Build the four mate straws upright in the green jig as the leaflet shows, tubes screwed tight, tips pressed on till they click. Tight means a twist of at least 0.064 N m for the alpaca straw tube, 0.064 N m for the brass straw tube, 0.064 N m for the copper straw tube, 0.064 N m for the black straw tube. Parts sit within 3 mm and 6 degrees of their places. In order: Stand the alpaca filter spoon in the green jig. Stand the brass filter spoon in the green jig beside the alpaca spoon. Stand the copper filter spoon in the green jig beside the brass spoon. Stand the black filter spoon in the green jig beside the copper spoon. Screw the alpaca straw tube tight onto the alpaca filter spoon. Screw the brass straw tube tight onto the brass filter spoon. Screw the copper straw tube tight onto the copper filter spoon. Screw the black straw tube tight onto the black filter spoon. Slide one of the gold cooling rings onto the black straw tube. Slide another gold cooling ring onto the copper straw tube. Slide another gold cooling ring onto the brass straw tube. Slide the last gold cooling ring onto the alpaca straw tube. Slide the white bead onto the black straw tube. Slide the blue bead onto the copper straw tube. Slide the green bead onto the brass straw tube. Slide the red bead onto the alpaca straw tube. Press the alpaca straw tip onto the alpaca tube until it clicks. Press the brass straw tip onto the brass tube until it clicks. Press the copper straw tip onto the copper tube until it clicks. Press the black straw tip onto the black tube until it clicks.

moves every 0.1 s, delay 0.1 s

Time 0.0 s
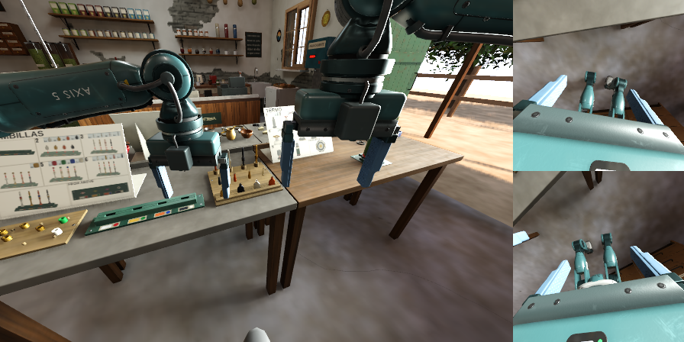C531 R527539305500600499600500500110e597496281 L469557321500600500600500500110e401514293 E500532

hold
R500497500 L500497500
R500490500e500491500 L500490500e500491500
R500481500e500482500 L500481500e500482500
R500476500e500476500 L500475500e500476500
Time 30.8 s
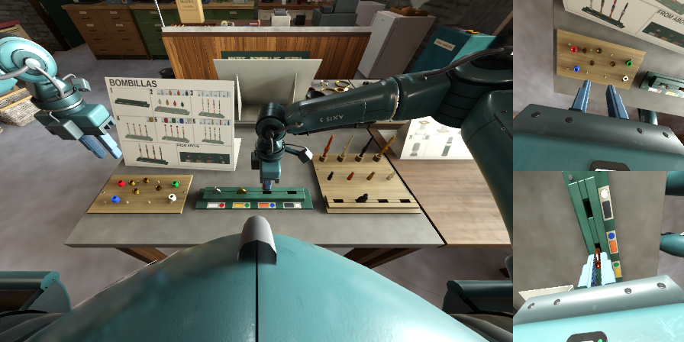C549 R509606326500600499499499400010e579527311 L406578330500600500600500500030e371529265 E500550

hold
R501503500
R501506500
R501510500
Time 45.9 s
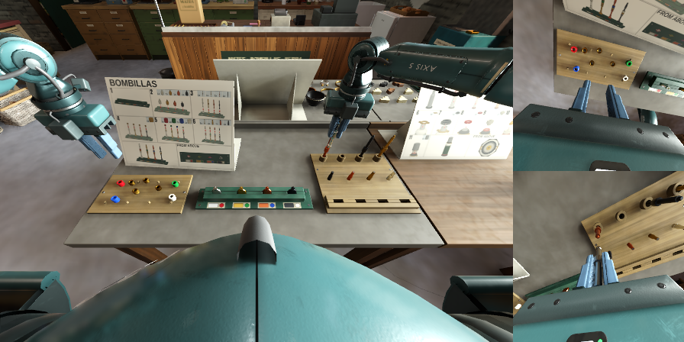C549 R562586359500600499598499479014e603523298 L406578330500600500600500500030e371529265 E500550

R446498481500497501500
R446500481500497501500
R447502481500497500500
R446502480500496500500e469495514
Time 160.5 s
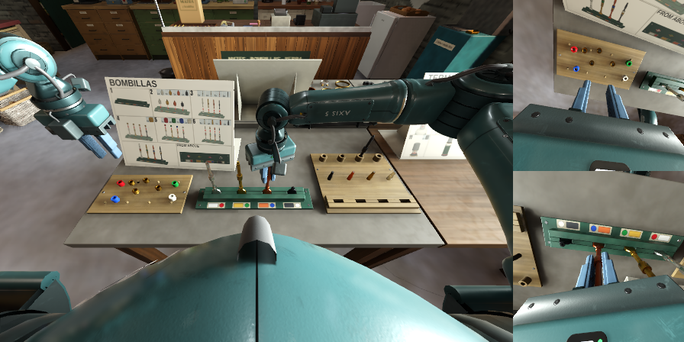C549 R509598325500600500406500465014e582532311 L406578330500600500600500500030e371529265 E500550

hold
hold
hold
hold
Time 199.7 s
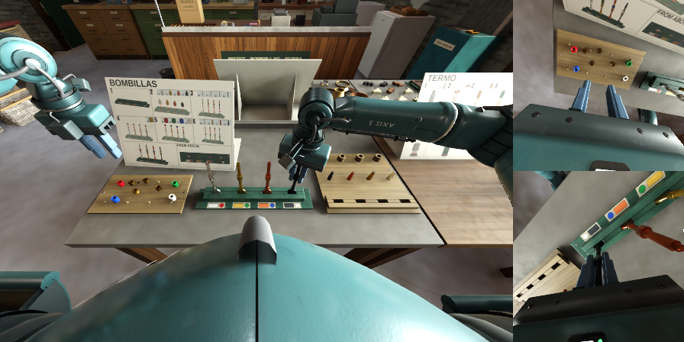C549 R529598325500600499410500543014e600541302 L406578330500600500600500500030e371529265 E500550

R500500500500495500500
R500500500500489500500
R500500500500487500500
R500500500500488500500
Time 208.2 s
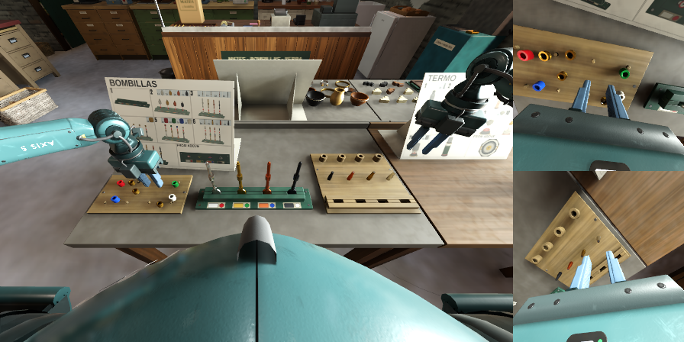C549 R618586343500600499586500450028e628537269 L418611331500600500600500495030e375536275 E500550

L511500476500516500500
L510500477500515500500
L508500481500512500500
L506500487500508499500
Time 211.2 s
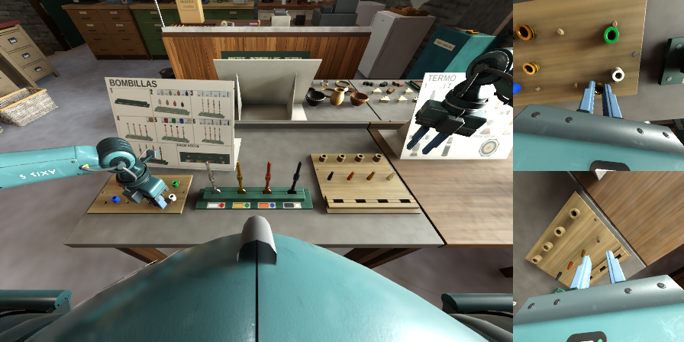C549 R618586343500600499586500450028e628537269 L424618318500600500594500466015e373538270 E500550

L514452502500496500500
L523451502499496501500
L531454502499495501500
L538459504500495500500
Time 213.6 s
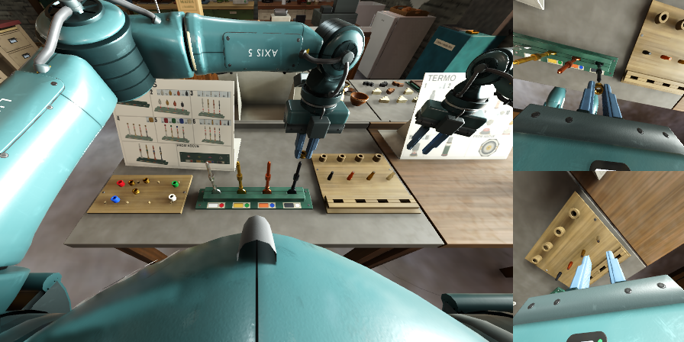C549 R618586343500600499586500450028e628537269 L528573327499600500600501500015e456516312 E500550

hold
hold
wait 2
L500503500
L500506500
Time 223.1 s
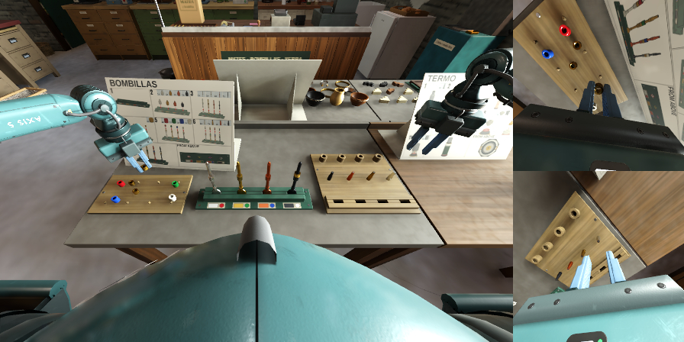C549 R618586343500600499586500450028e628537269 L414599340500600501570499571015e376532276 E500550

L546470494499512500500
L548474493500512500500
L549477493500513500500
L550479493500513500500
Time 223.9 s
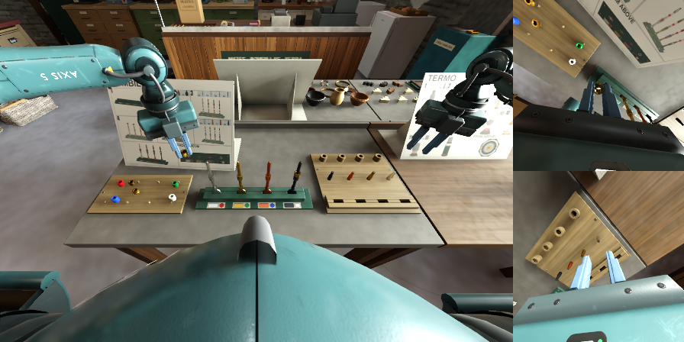C549 R618586343500600499586500450028e628537269 L454579335499600501591501542015e391521293 E500550

L552489492499512499500
L553489492500512500500
L553491492501512500500
L554492493500512499500e543491518
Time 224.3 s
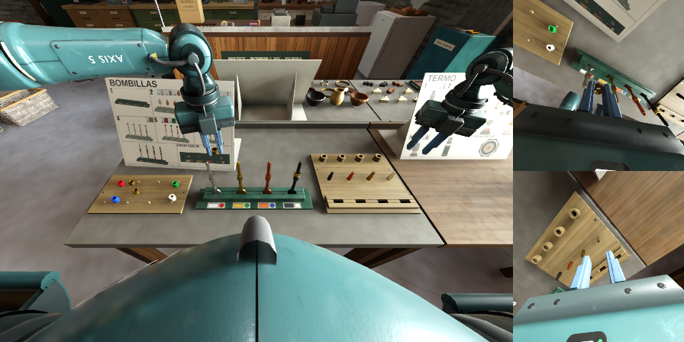C549 R618586343500600499586500450028e628537269 L476575331499600500597501526015e405517303 E500550

L554494492500512499500
L553495493500512500500
L550498492500512500500
L539501494500509499500
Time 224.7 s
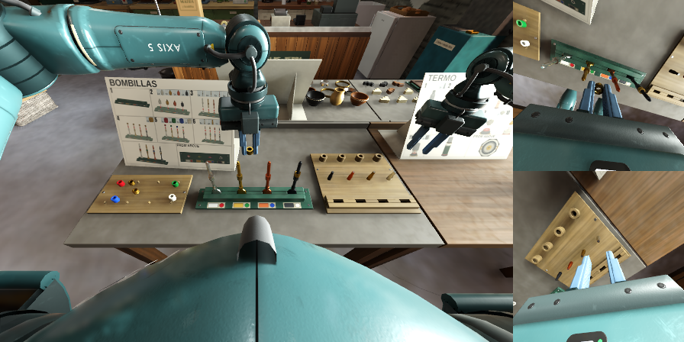C549 R618586343500600499586500450028e628537269 L496572329499600500599501511015e424514310 E500550

L528504496500506499500
L514503498500503499500
L505502499
hold
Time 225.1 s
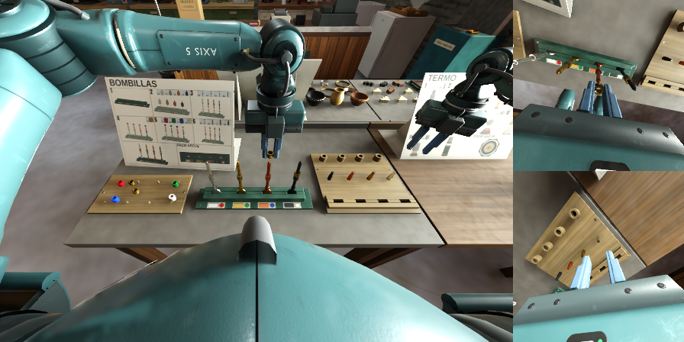C549 R618586343500600499586500450028e628537269 L508573327500600500600500501015e436515312 E500550

hold
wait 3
L500502500
L500505500
L499509500
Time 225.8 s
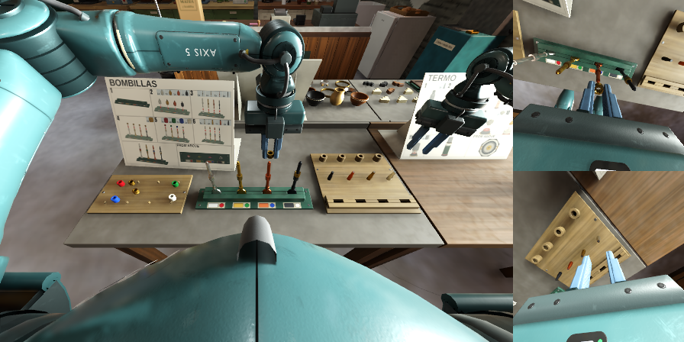C549 R618586343500600499586500450028e628537269 L508574327500600500600500501015e435515312 E500550

L499511500
L500512500
L501511500
L500510499
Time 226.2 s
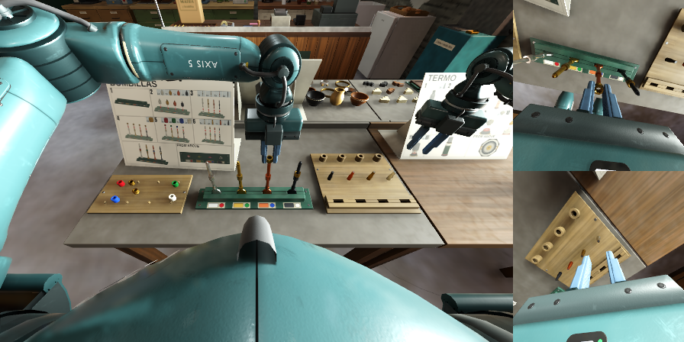C549 R618586343500600499586500450028e628537269 L508578327500600500600500501015e435517313 E500550

L500507500
L500504500
hold
hold
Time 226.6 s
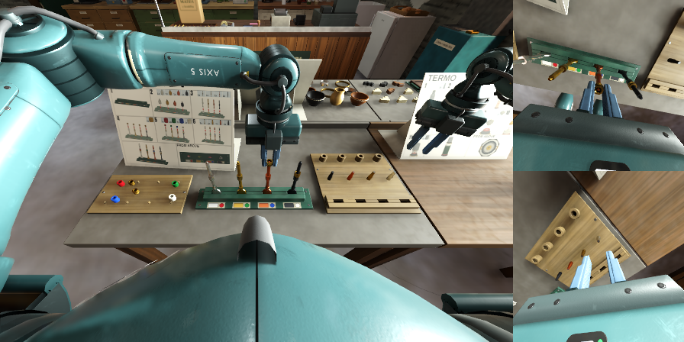C549 R618586343500600499586500450028e628537269 L508581327500600500600500501015e435519313 E500550

hold
L500506500
L500512500
L500519500
L500521501e503508502
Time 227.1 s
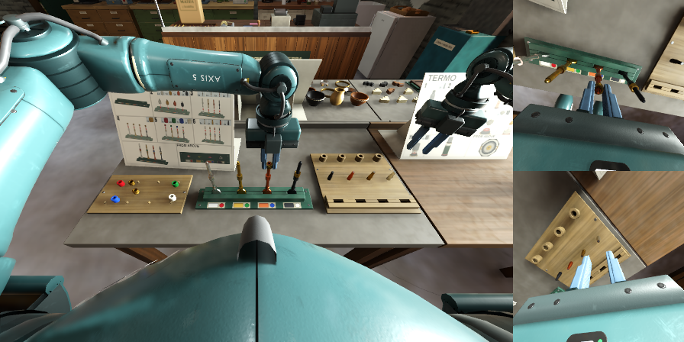C549 R618586343500600499586500450028e628537269 L508583327500600500600500501015e436520313 E500550

L500520500e501505501
L500516500e501505501
Le501505501
L500503500
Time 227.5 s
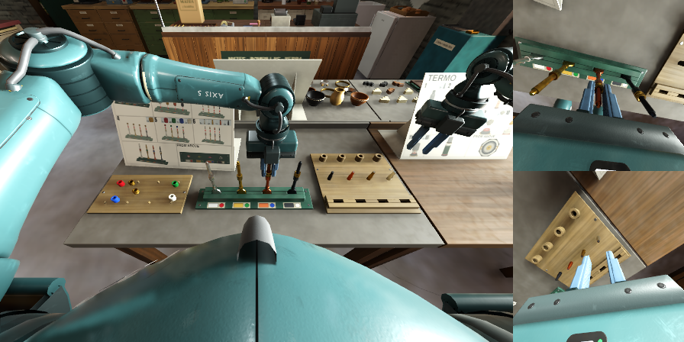C549 R618586343500600499586500450028e628537269 L508592327500600500600500501015e436523314 E500550

hold
hold
hold
L500500500500500500515
hold
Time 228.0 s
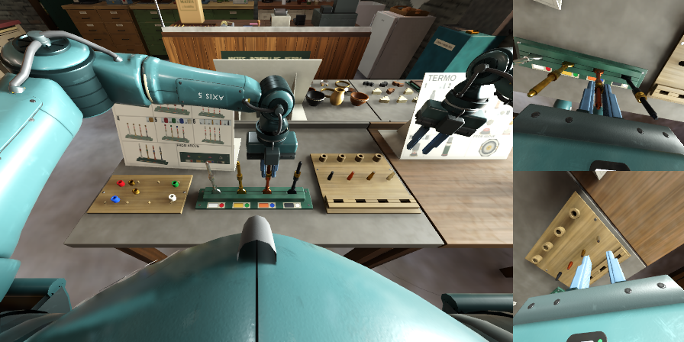C549 R618586343500600499586500450028e628537269 L508592327500600500600500501015e436524314 E500550

hold
hold
hold
hold
L500485500
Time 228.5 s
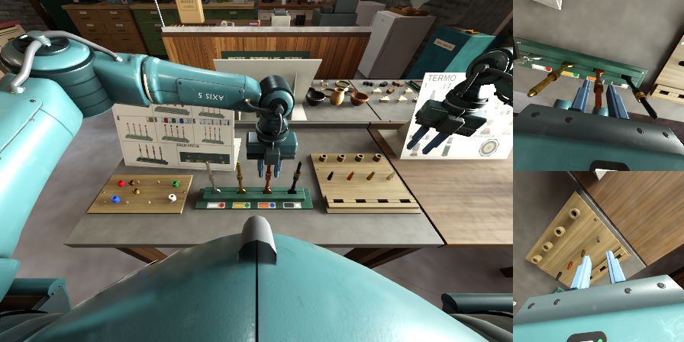C549 R618586343500600499586500450028e628537269 L508592327500600500600500501030e436524314 E500550

L500470500
L500455501
L497451500
L488455501
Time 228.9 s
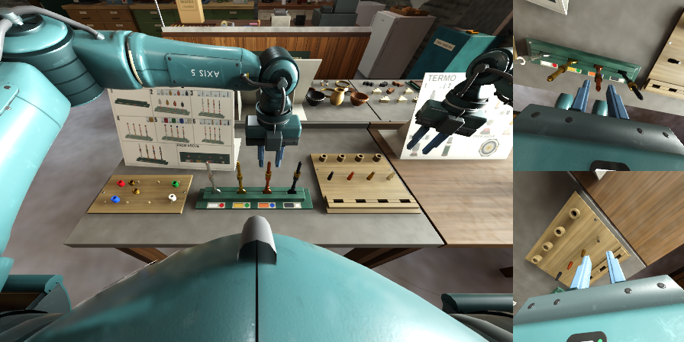C549 R618586343500600499586500450028e628537269 L508578327500600500600500501030e435519313 E500550

L476466501
L461481501500500501500
L449493502e454496487
L443504502e449502484
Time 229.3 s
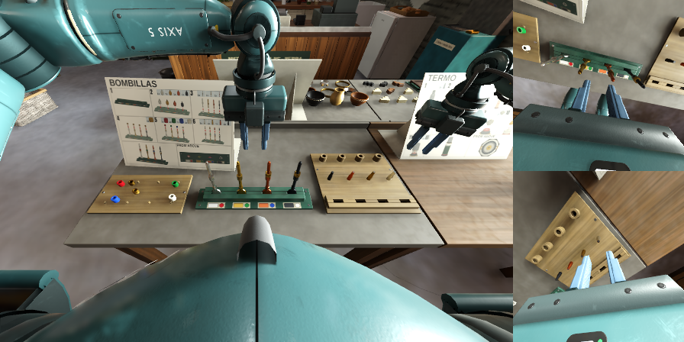C549 R618586343500600499586500450028e628537269 L499566327500600501600500501030e427512310 E500550

L442509502e448508481
L443514502e451513479
L445517502e455514477
L445519502e458515475
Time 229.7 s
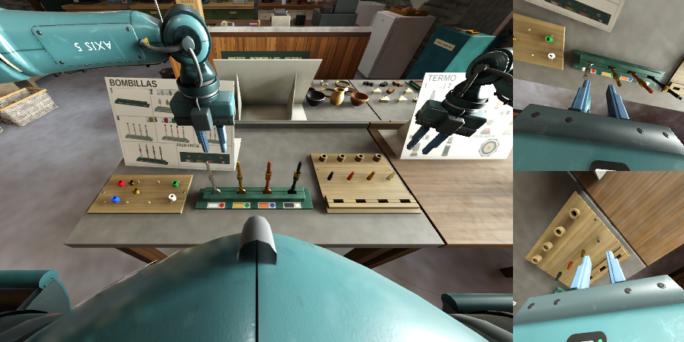C549 R618586343500600499586500450028e628537269 L473570328500600501600500501030e405515302 E500550

L445521502e459516472
L446522502e464516471
L447523502e466517469
L447524502e471515469
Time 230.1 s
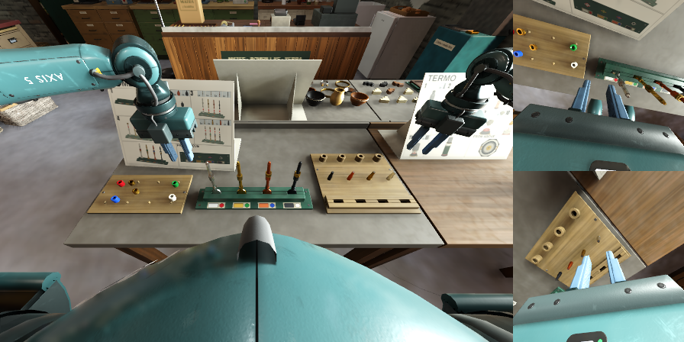C549 R618586343500600499586500450028e628537269 L450579329500600500600500501030e388522291 E500550

L447525501
L448526501
L449527502500500500500
L449529502
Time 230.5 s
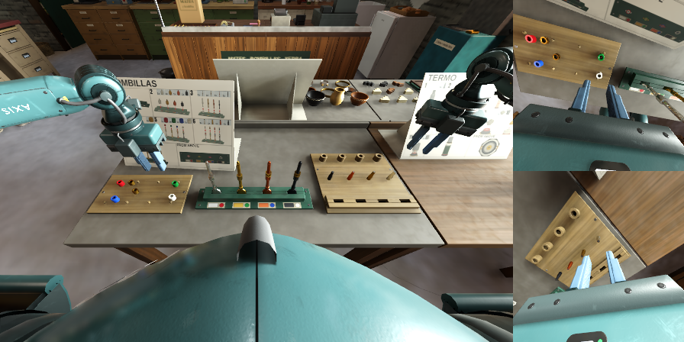C549 R618586343500600499586500450028e628537269 L428590329500600500600500501030e377528278 E500550

L450530502
L452531502
L456531501
L467528500
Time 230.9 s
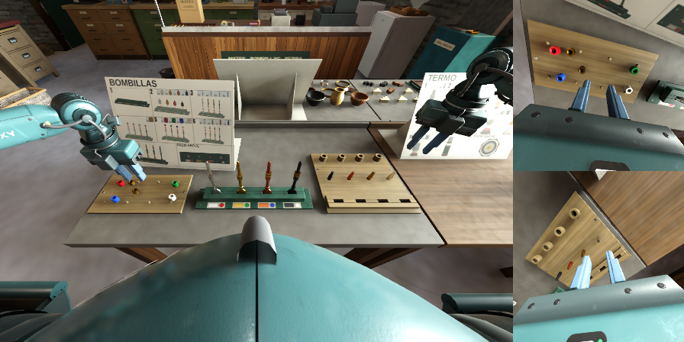C549 R618586343500600499586500450028e628537269 L408602330500600500600500501030e371534267 E500550

L478523500
L490513501
hold
hold
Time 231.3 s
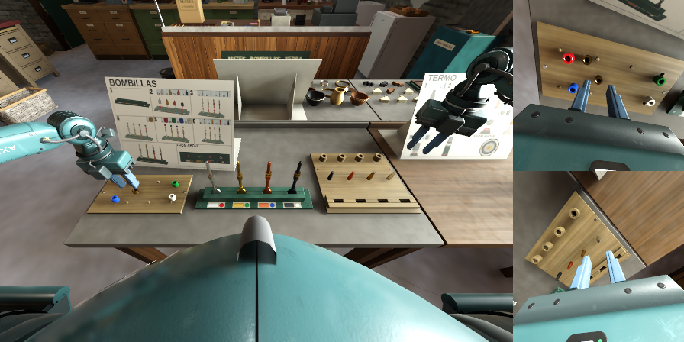C549 R618586343500600499586500450028e628537269 L400610330500600500600500501030e370536264 E500550

hold
hold
L500505500
L500510501e500499504
L500515500e502500505
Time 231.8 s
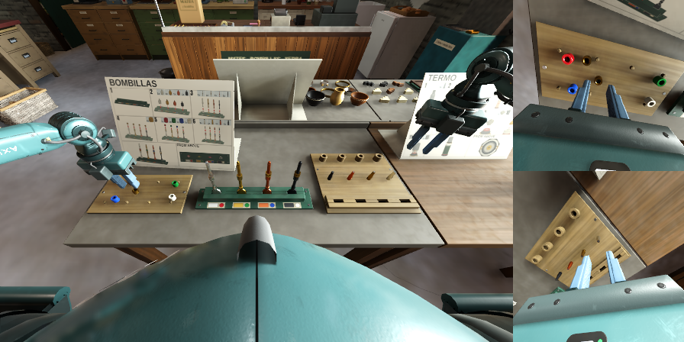C549 R618586343500600499586500450028e628537269 L400612330500600500600500501030e370537264 E500550

L500517500
L500517500
L500513500
L500507500
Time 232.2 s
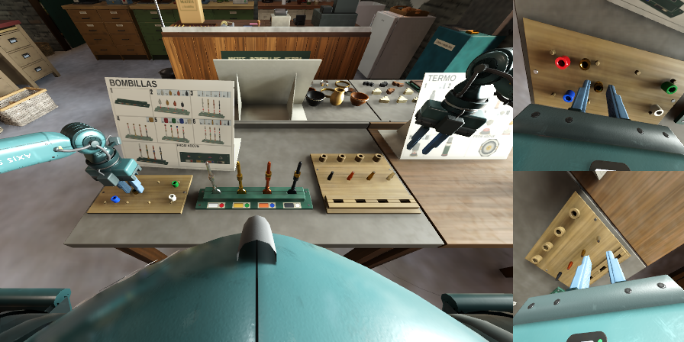C549 R618586343500600499586500450028e628537269 L400618330500600500600500501030e371538266 E500550

hold
hold
hold
L500499500500500500480
hold
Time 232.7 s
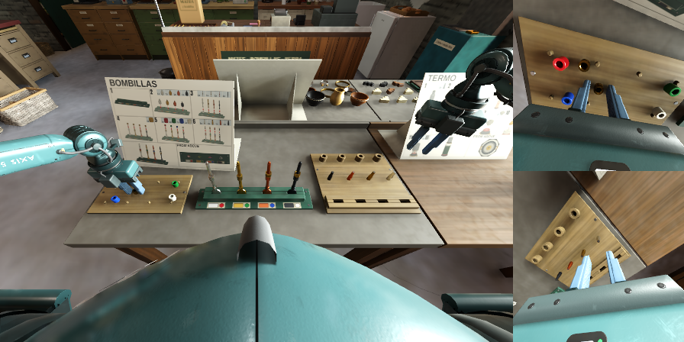C549 R618586343500600499586500450028e628537269 L400620330500600500600500501030e371538267 E500550

hold
hold
hold
hold
L500500500500500500494
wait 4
L502486500
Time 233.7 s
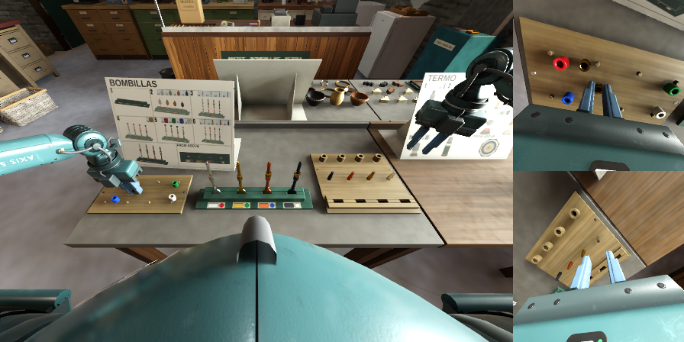C549 R618586343500600499586500450028e628537269 L400619330500600500600500501016e371538267 E500550

L505472500
L516460500
L528458499
L539459499
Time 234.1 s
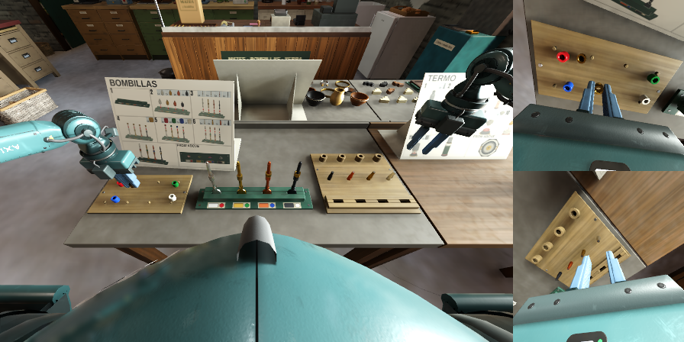C549 R618586343500600499586500450028e628537269 L404607330500600501600500501016e371536265 E500550

L545464498e509486519
L548468498
L550471498
L551474498
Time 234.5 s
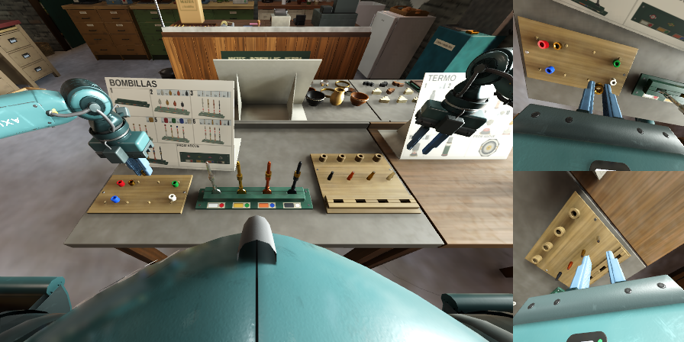C549 R618586343500600499586500450028e628537269 L423593329500600501600500501016e374531272 E500550

L552474498
L553476498
L553478498e528483532
L554480498
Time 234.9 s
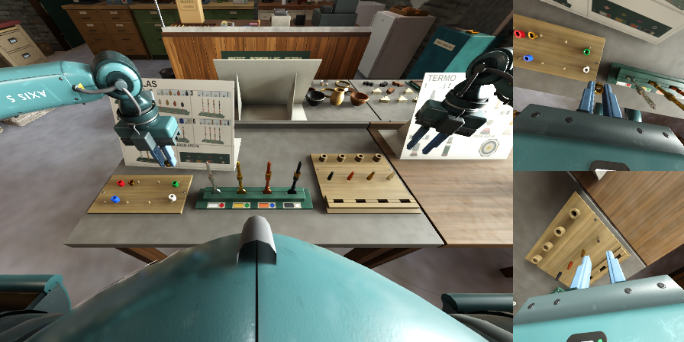C549 R618586343500600499586500450028e628537269 L442583329500600500600500501016e382526284 E500550

L554481498
L555483498
L556484498
L555488497e543485524
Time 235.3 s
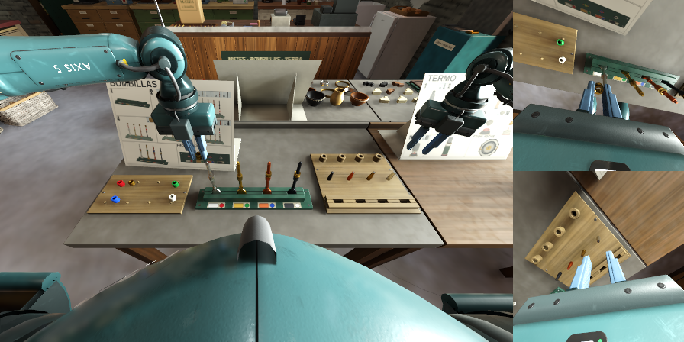C549 R618586343500600499586500450028e628537269 L464575328500600500600500501016e397520298 E500550

L552492497
L541499498
L527505499
L513505500
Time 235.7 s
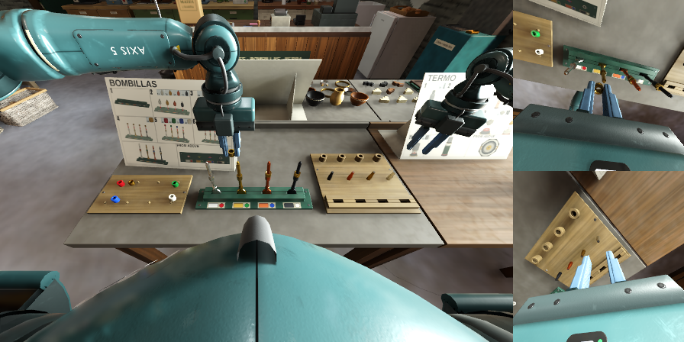C549 R618586343500600499586500450028e628537269 L486572327499600500600501501016e414515306 E500550

hold
hold
hold
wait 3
L499503500
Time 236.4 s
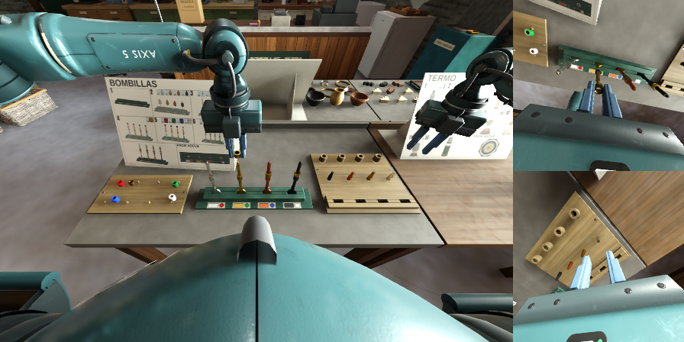C549 R618586343500600499586500450028e628537269 L488573327500600500600500501016e417516308 E500550

L499506500
L499509500
L500511500
L500512500
